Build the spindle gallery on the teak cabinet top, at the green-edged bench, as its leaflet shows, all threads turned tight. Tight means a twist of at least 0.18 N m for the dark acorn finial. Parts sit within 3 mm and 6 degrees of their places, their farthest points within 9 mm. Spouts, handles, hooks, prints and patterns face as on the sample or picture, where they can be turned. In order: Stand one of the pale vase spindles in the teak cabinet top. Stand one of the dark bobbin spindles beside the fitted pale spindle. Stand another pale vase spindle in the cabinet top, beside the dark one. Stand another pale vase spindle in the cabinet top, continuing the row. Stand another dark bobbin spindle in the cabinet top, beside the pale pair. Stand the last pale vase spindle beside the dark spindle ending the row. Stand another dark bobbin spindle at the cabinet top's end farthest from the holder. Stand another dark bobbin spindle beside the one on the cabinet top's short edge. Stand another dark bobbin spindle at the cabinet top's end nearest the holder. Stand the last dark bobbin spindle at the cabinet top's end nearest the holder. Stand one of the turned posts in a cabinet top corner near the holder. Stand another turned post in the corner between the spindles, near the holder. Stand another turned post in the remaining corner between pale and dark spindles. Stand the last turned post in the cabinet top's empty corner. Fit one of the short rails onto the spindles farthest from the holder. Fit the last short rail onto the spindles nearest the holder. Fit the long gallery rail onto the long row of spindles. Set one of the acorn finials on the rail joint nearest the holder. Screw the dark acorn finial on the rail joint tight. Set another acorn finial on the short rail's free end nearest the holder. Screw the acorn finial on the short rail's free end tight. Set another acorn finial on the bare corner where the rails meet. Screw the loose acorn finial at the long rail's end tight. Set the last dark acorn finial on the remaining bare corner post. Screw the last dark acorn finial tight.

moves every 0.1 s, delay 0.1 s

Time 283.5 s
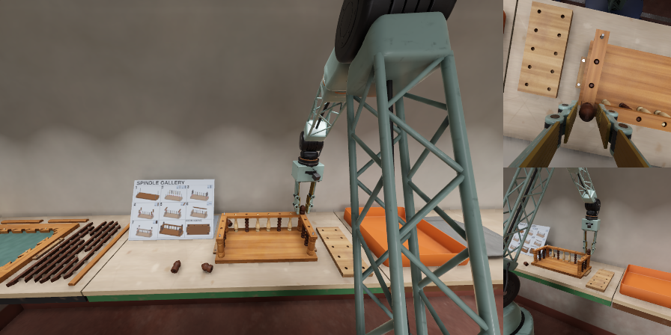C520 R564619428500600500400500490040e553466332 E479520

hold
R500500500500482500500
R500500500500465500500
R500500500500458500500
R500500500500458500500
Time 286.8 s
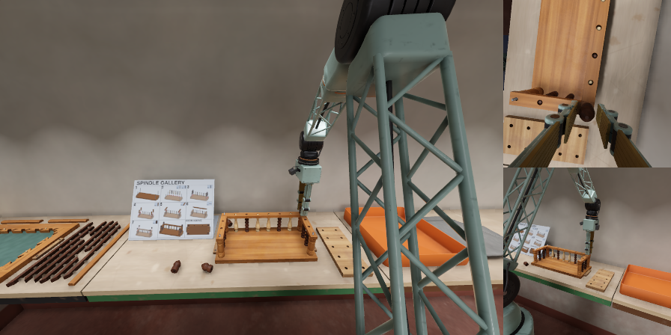C520 R564619428500600500488500599040e553467332 E479520

R500500500500458500500
R499500500500458500500
R499500500500458500500
R500500500500460501460
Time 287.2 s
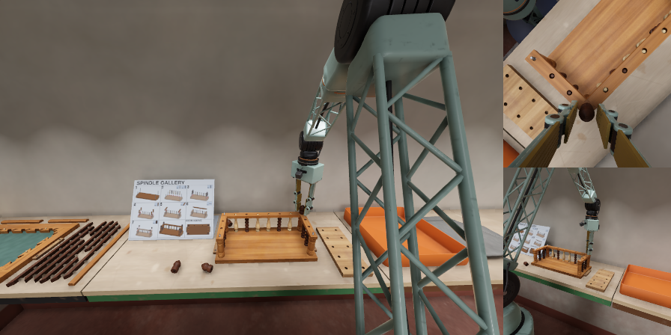C520 R564619428500600500432501574040e553467332 E479520

R501500500500473501500
R501500500500487500500
hold
hold
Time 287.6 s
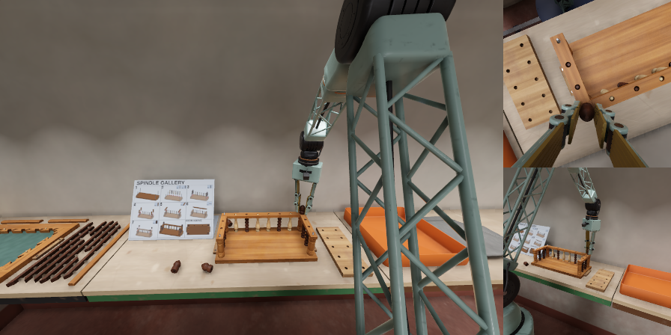C520 R564619428500600499412500547028e553467332 E479520

hold
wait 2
R499500500500516500500
R499500500500533500500
R499500500500540500500
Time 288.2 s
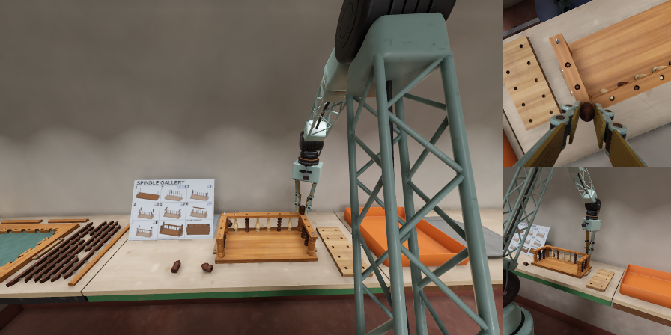C520 R564619428500600500416500554027e553467332 E479520

R499500500500540500500
R499500500500540500500
R499500500500540500500
R499500500500540500500
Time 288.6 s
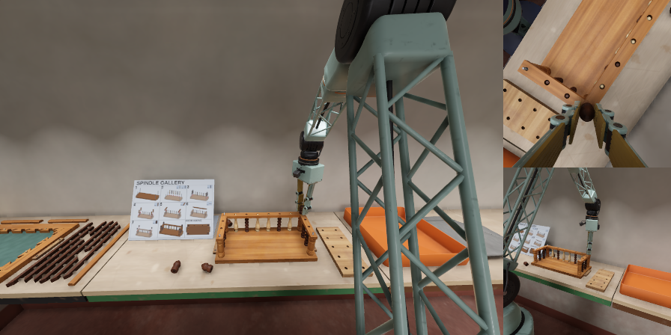C520 R564619428500600500460500592027e553467332 E479520

R499500500500540500500
R499500500500540500500
R499500500500540500500
R499500500500540500500
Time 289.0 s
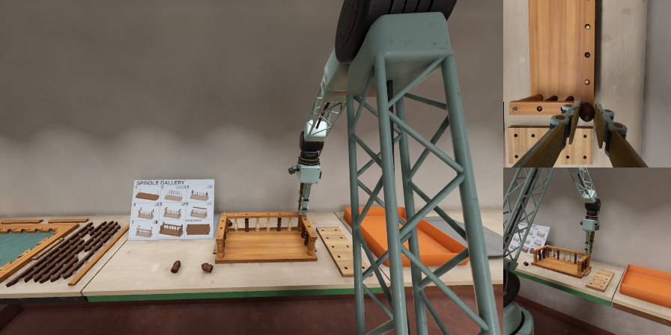C520 R564619428500600500517500599027e553466332 E479520

R499500500500540500500
R499500500500540500500
R499500500500540500500
R499500500500540500500
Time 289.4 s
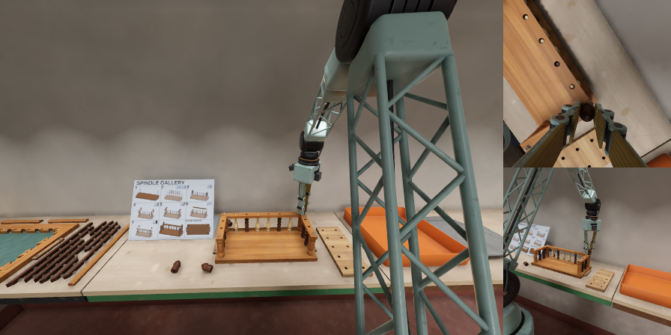C520 R564619428500600500563500577027e553466332 E479520

R499500500499540500500
R499500500499540500500
R499500500500540500500
R499500500500540500500
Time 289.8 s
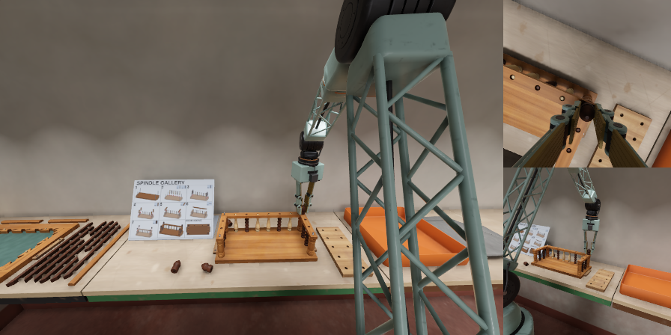C520 R564619428500600500595500530027e553467332 E479520

R499500500500540500500
R499500500500541500500
R499500500500540500500
R499500500500532500500
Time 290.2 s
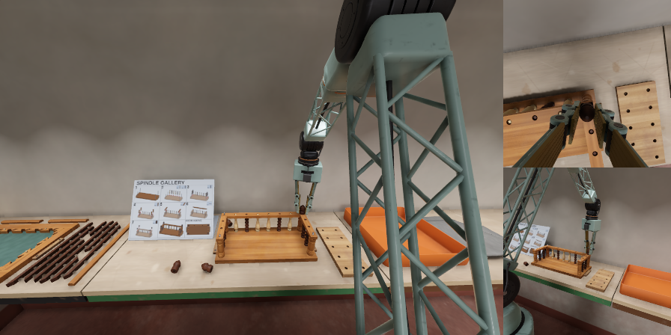C520 R564619428500600500594500466028e553467332 E479520

R499500500500524500500
R499500500500516500500
R499500500500511500500
R499500500500508501500
